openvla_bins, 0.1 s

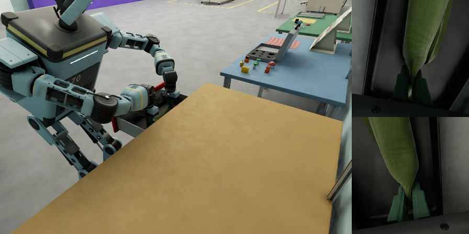R -151 38 1238, 1 82 58, 82 32 -47, 9. L -34 -65 1381, 0 81 58, -82 -33 46, 7. Base. Camera 1438, -1 -81 -58

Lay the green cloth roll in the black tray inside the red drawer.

124 130 133 128 128 128 19 124 131 133 128 128 128 13 128 128 128
